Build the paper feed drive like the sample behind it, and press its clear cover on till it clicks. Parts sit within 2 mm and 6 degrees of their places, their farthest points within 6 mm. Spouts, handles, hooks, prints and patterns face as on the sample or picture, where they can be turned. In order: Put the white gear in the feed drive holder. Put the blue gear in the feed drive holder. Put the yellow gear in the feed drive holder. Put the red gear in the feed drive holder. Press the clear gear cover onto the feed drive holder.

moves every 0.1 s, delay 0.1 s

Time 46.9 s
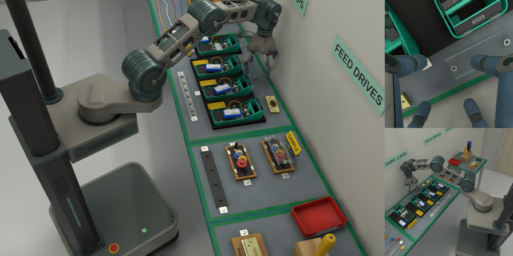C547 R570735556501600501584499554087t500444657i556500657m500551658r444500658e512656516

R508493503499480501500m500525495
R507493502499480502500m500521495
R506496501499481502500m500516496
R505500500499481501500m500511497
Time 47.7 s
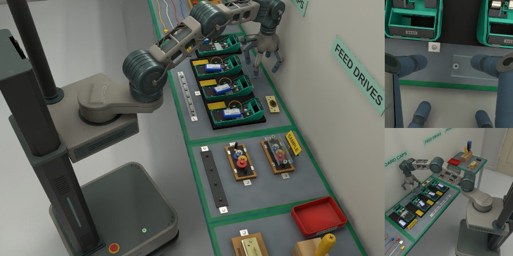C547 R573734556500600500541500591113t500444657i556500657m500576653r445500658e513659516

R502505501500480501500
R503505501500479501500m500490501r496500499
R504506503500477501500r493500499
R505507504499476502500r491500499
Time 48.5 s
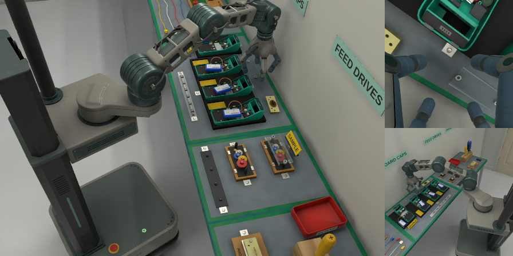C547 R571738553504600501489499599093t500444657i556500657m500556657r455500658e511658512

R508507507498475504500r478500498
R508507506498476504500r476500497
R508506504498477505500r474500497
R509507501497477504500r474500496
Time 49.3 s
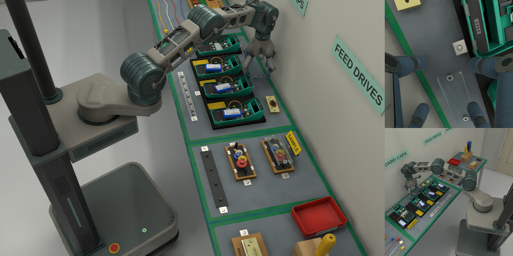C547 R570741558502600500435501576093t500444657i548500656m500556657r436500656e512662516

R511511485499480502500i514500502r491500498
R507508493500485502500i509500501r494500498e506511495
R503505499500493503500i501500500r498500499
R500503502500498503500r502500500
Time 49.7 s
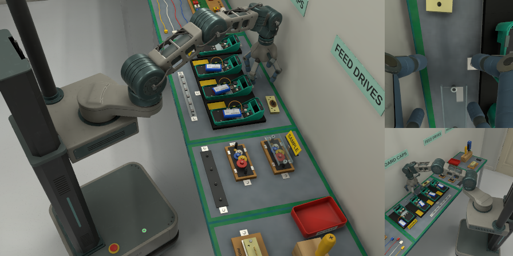C547 R573743553502600500418502558093t500444657i558500658m500556657r428500655e514664513

R499501504r505500501
Ri498500500r507500502
R499500501r508500502
R498500501r512500502 B500500501
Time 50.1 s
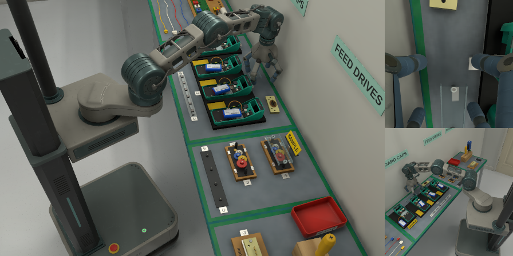C547 R573744554500600500417500556093t500444657i557500658m500556657r432500655e515666514

R497500502r510500502 B501500498
R496500502500499500500 B503500494
R495500501 B504500489
R493500501500499500500 B506500485
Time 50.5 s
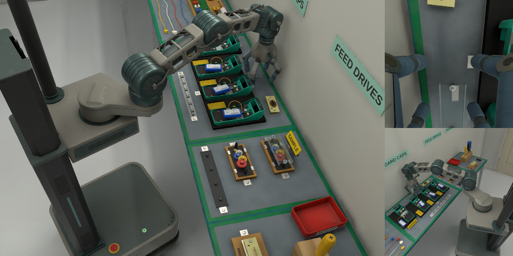C547 R573744554500600500417500556093t500444657i556500658m500556657r443500658e515665513

R489500504500499500500r501500500 B507500483
R487501509500498500500 B508500481
R484500513500497500500 B508500480
R483499515500496500500 B509500478
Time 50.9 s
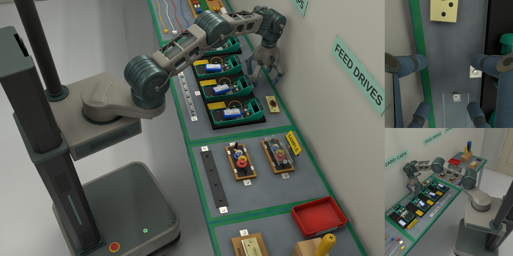C547 R575744550500600500419500558093t500444657i556500658m500556657r444500658e517662510

R482500517500496500500 B509500478
R482500518500496500500 B509500478
R482500518500497501500 B509500478
R482500519500497501500 B509500479
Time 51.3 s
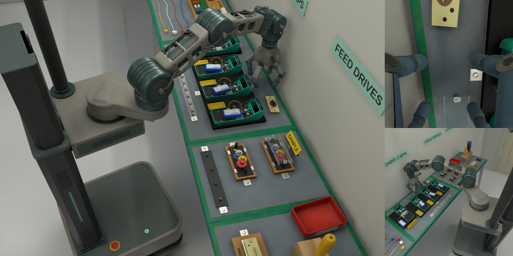C547 R575744548501600500419501558093t500444657i556500658m500556657r445500658e519660508

R483500520500497501500 B508500481
R485500519500497501500r498500499 B507500483
R486500519500497501500 B506500486
R488500518500497501500r497500499e495502508 B505500490
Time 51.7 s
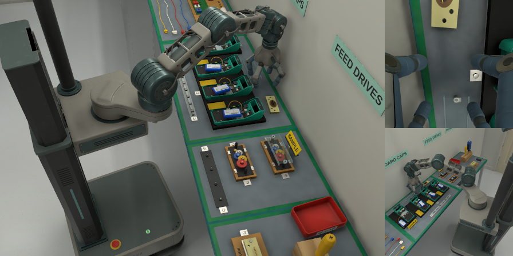C547 R575744549500600500419500558093t500444657i556500658m500556657r446500658e520658508

R490500517500497500500e496505508 B503500493
R493500513r497500500e498503508 B502500496
R495500509500499501500
R496500507500499501500r500500501
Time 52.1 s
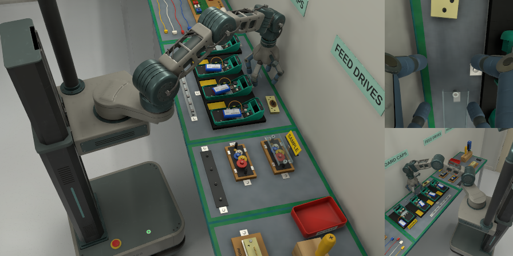C547 R574744552501600500418500557093t500444657i556500658m500556657r443500657e520659509

R496500506500499500500
R498499504500499500500r501500500
R500500501r501500500
hold
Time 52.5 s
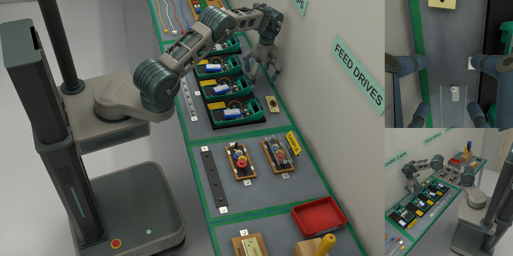C547 R573744555500600500417500556093t500444657i556500658m500556657r443500658e520659510

hold
hold
hold
R499500505
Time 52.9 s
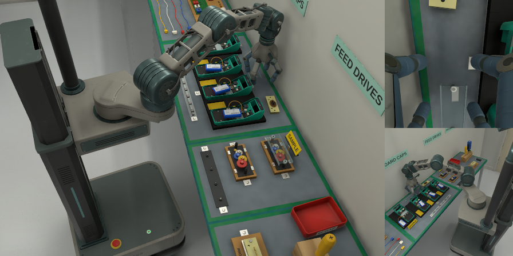C547 R573744554500600500417500556093t500444657i556500658m500556657r444500658e520659510

R497500511
R495500520
R494500527
R493500532
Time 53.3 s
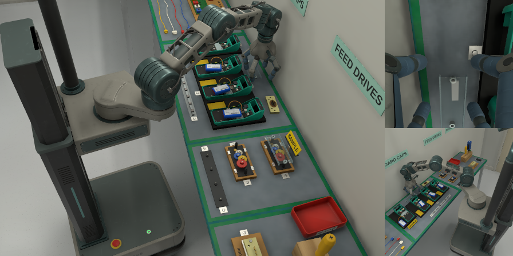C547 R571744562500600500417500556093t500444657i556500658m500556657r444500658e519660516

R493500531
R495500523
R497500515
R499500507
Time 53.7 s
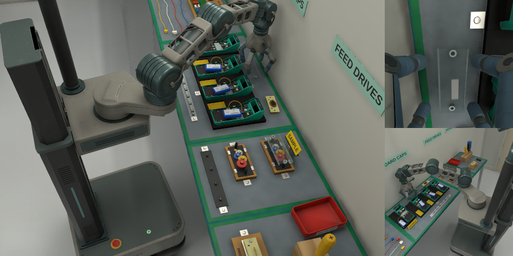C547 R569744571500600500417500556093t500444657i556500658m500556657r444500658e519662522

R499500502
hold
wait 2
R500501500
R500503500
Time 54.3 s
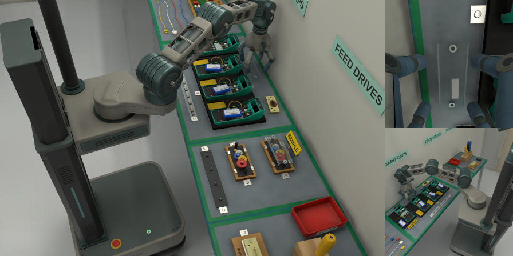C547 R569744573500600500417500556093t500444657i556500658m500556657r444500658e519662524

R501506500
R501508499
R500507499
R500505500
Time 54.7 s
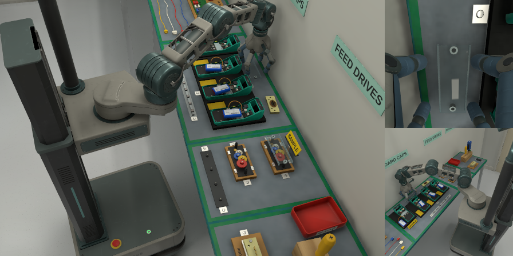C547 R569747572500600500417500556093t500444657i556500658m500556657r444500658e519663524

hold
hold
hold
Rt500506500i494500500m500494500r506500500
Rt500512500i488500500m500488500r512500500
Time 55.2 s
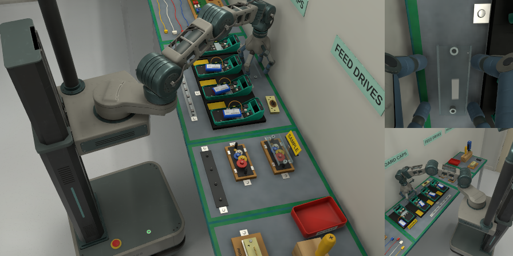C547 R569748573500600500417500556091t500445657i555500658m500555657r445500658e519664524

Rt500512500i488500500m500488500r512500500
Rt500512500i488500500m500488500r512500500
Rt500512500i487500500m500488500r512500500
Rt500512500i487500500m500488500r512500500
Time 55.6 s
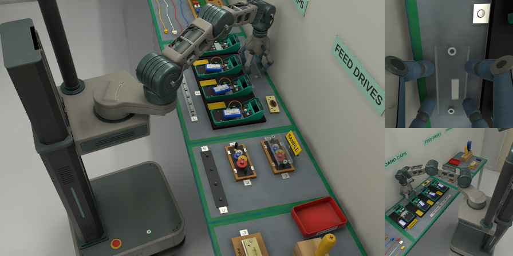C547 R569748573500600500417500556065t500459658i544500658m500543657r457500658e519664524

Rt500505500i489500500m500489500r507500500
Rt500502499i496500498m500498499r502500499
Rt500506497i491500496m500492497r508500497
Rt500509496i485500494m500487495r513500495
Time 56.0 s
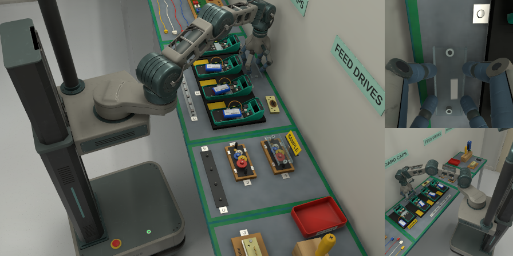C547 R569748573500600500417500556058t500463658i541500658m500540658r462500658e519664524

R499500500t500511496i482500494m500484494r516500494
R499496500m500484495r516500495
R498490500
R497480499500501500500
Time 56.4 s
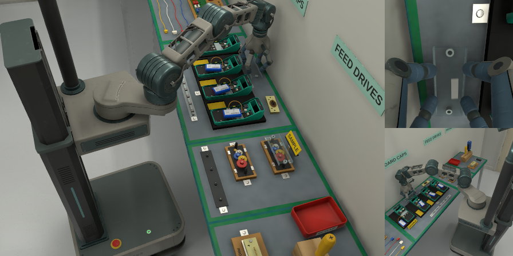C547 R569746573500600500417500556058t500463657i541500658m500540658r462500658e519663523

R496473498500502500500e495489494
R496470497500508500500
R496472494500515500500
R496477488500519500500
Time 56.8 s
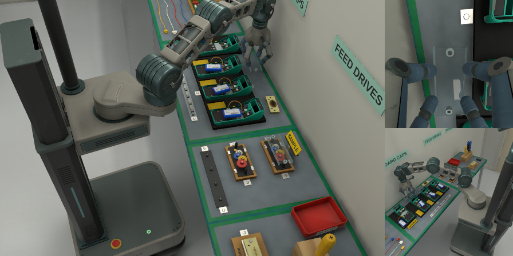C547 R567734571500600500424500565058t500463657i541500658m500540658r462500658e517657521

R496483481500519500500
R496490476500519500500
R495495473499519501500
R494498472499519501500
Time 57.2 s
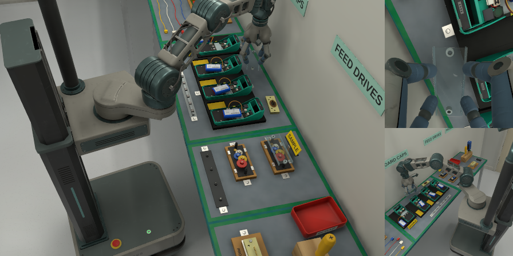C547 R565729562500600500445500584058t500463657i541500658m500540658r462500658e514651513

R494499471500519500500
R495499471500519500500
R495499471500519500500
R495500472500519500500e493492479
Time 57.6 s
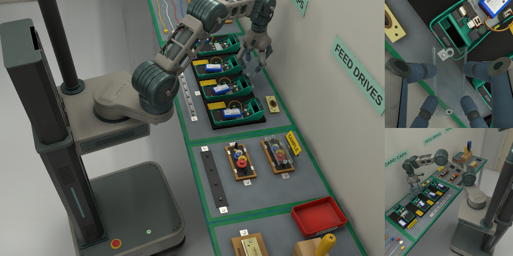C547 R563729550501600500471500596058t500463657i541500658m500540658r462500658e511645503

R494500472500519501500e493494478
R494500471500519501500e493492479
R494500471500519500500e491491479
R494500472500519500500
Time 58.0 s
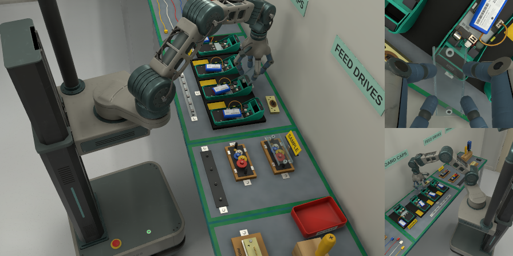C547 R560729538500600500499500600058t500463657i541500658m500540658r462500658e507642494

R495499471500519500500
R495500471500519501500
R495500471500519501500
R494500472500519500500
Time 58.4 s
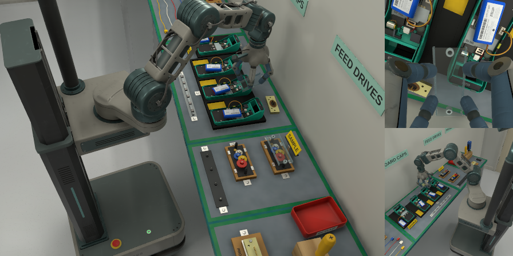C547 R558729526500600500527500596058t500463657i541500658m500540658r462500658e503638486

R494500472499519500500
R494499471499520501500
R495500471500519501500
R495500472500519500500
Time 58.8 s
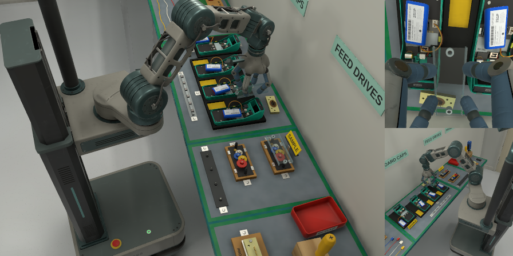C547 R556729514500600500553500585058t500463657i541500658m500540658r462500658e500635479

R494500472500519500500
R494499472500519500500
R495499471500519500500
R495500471500519500500
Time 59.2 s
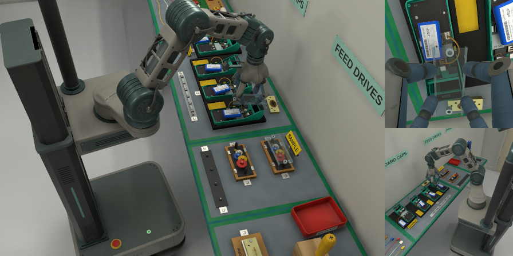C547 R553729502500600500574500567058t500463657i541500658m500540658r462500658e496632472

R495500471500520500500
R494500471500519500500e491499484
R494499471499519500500
R494499472499519500500
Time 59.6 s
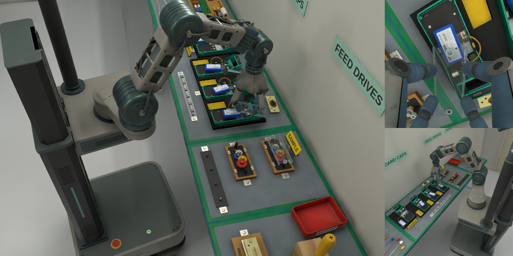C547 R551729489500600500590500543058t500463657i541500658m500540658r462500658e491631465

R495500473500519500500
R495501471500519501500
R495500471500519500500
R495500472500519500500
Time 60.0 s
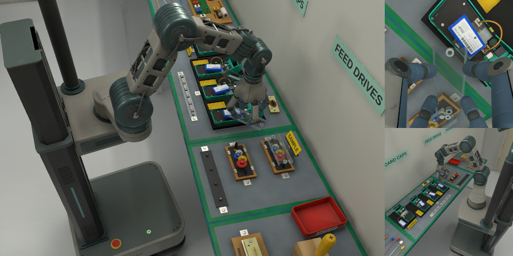C547 R549729479500600500598500520058t500463657i541500658m500540658r462500658e489630461

R494501472500520500500
R494502471500520500500
R494502471500519500500
R495502472500519500500
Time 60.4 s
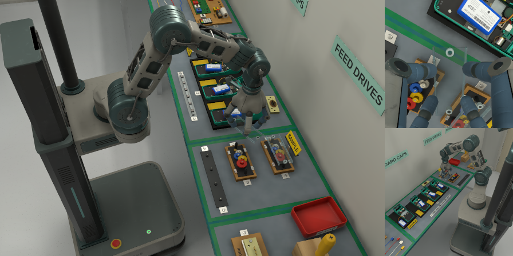C547 R546730465500600500599500488058t500463657i541500658m500540658r462500658e485629454

R495502472500519500500
R495503472500519500500
R494504472500519500500
R494505472499519500500
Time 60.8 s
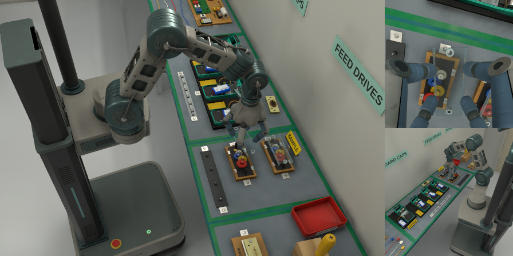C547 R544731454500600500592500460058t500463657i541500658m500540658r462500658e483628449

R495505474499517500500e496504489
R497507482500511500500
R498507490
R500505497
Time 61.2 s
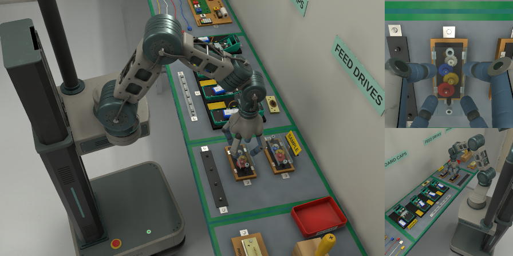C547 R543734445500600500584500445058t500463657i541500658m500540658r462500658e482630446

hold
hold
hold
hold
R499501501
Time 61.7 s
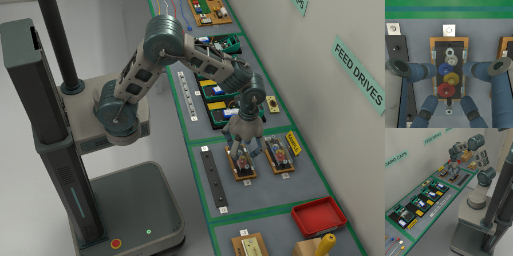C547 R543734445500600500584500446058t500463657i541500658m500540658r462500658e482630446

R499503502500499500500
R500504501
R500505501
R500505500
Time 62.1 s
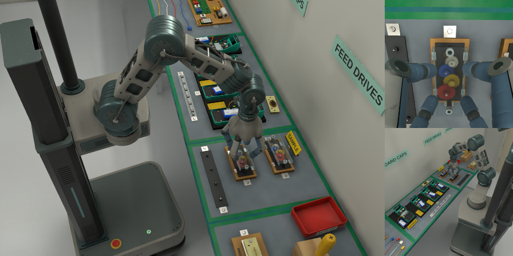C547 R542736446500600500584500446058t500463657i541500658m500540658r462500658e483630446

R500505500
R500506500
R500506500
R499508500
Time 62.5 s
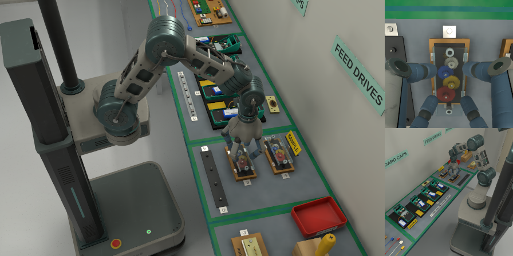C547 R542737446501600500584499446058t500463657i541500658m500540658r462500658e483630446

R499511500
R499513500
R501501500500500500500
hold
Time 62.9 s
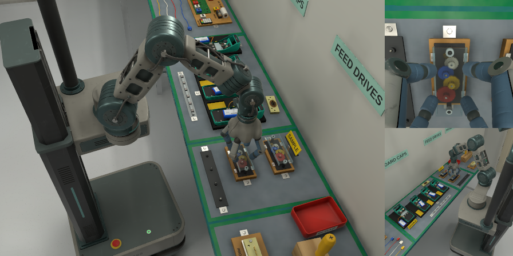C547 R542738446501600500584499446058t500463657i541500658m500540658r462500658e483630446

hold
R500501500500500500500
hold
hold
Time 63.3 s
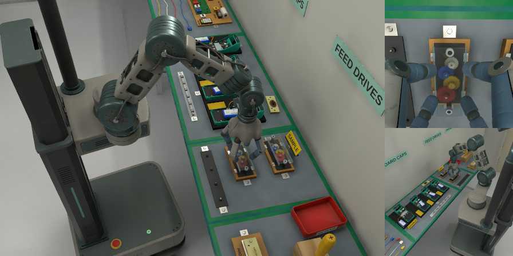C547 R542738446501600500584499446058t500463657i541500658m500540658r462500658e483630446

R500500500
hold
R500499500
hold
R500498500
hold
hold
R500500500
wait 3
Rt500510497i484500495m500485495r514500495
Rt500502499i493500498m500494498r505500498
Rt500491500i505500499m500506499r493500499
Rt500486501i511500500m500511500r487500500
